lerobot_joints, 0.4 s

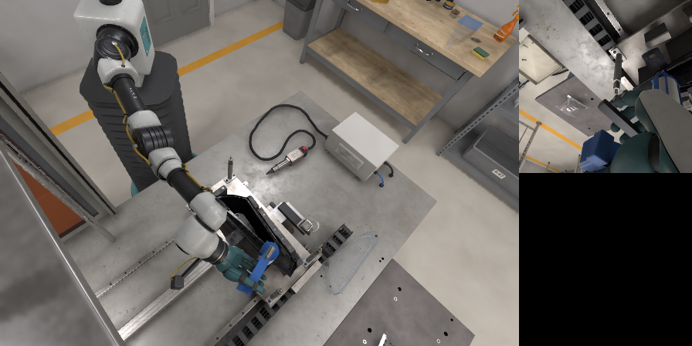R joints 66 59 32 44 -65 164, 478 -843 427, 85 -51 -10, 0 19 -98, 70, tips 16 15 127, 21 113 120, 3 87 126, -14 77 124, -29 85 109. Torso joints 465. Base. Camera 394 -947 1182, 11 50 -86, 99 -2 11
{"j1.pos": 65.7, "j2.pos": 59.4, "j3.pos": 31.8, "j4.pos": 43.7, "j5.pos": -64.5, "j6.pos": 164.0, "grip.pos": 73, "thumb_x.pos": 16.2, "thumb_y.pos": 15.2, "thumb_z.pos": 126.9, "index_x.pos": 21.5, "index_y.pos": 113.2, "index_z.pos": 120.2, "middle_x.pos": 3.5, "middle_y.pos": 86.9, "middle_z.pos": 126.2, "ring_x.pos": -13.7, "ring_y.pos": 76.7, "ring_z.pos": 123.6, "little_x.pos": -29.4, "little_y.pos": 84.8, "little_z.pos": 109.0, "t1.pos": 464.7, "forward.pos": 0.0, "left.pos": 0.0, "turn_left.pos": 0.0}

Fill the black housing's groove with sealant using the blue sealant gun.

{"j1.pos": 70.4, "j2.pos": 57.1, "j3.pos": 27.9, "j4.pos": 38.5, "j5.pos": -65.1, "j6.pos": 166.1, "grip.pos": 57, "thumb_x.pos": 14.4, "thumb_y.pos": 30.2, "thumb_z.pos": 125.9, "index_x.pos": 21.4, "index_y.pos": 113.2, "index_z.pos": 120.2, "middle_x.pos": 3.5, "middle_y.pos": 86.7, "middle_z.pos": 126.2, "ring_x.pos": -12.6, "ring_y.pos": 64.3, "ring_z.pos": 121.7, "little_x.pos": -28.8, "little_y.pos": 76.8, "little_z.pos": 110.2, "t1.pos": 464.8, "forward.pos": 0.0, "left.pos": 0.1, "turn_left.pos": 0.0}
